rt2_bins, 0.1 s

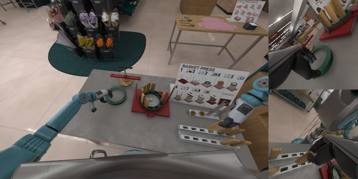R 251 -459 204, -2 3 -100, -56 83 4, 7, tips 15 35 124, 24 56 126, 7 58 125. L 519 176 53, 17 -16 -97, -72 66 -23, 36, tips 15 -22 124, 24 -72 125, 7 -72 125. Base. Head -3 53. Camera 112 -4 697, 60 -3 -80, -5 -100 0

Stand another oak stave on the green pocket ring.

0 137 133 132 128 128 114 255 128 128 128 128 128 128 128 128 128 128 128 128 128 128 128 160 128 128 128 128 128 128 128 128 128 128 128 128 128 128
